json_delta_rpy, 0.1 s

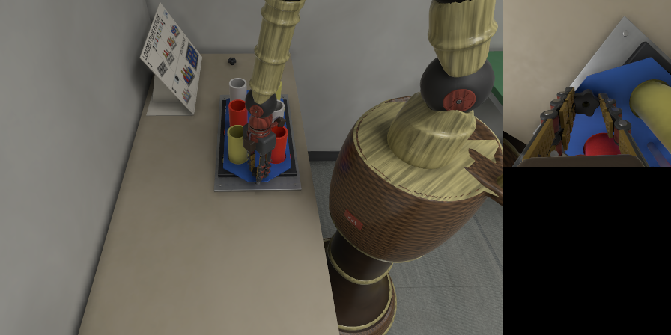R 290 -320 75, 1 -1 -100, 10 -99 1, 36. Base. Camera 700 205 895, -38 -51 -77, -81 59 1

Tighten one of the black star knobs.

{"arm": {"position": {"x": -0.3, "y": -0.3, "z": -0.1}, "rotation": {"roll": 0.2, "pitch": -0.1, "yaw": -11.1}, "grip": 0.20}}
